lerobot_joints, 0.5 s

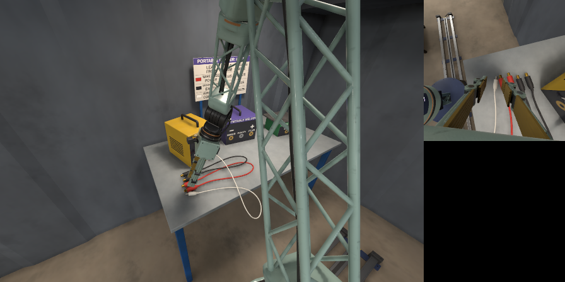R joints 14 21 133 43 33 -119, 567 -11 129, 10 35 -93, 92 -39 -4, 48. Torso joints 28. Base. Camera 58 166 678, 74 -41 -54, -49 -87 0
{"j1.pos": 14.4, "j2.pos": 20.7, "j3.pos": 133.3, "j4.pos": 42.6, "j5.pos": 32.6, "j6.pos": -118.9, "grip.pos": 27, "t1.pos": 27.6, "forward.pos": 0.0, "left.pos": 0.0, "turn_left.pos": 0.0}

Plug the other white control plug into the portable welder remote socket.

{"j1.pos": 16.5, "j2.pos": 23.3, "j3.pos": 134.2, "j4.pos": 44.5, "j5.pos": 30.6, "j6.pos": -123.1, "grip.pos": 16, "t1.pos": 27.5, "forward.pos": 0.1, "left.pos": 0.0, "turn_left.pos": 0.0}
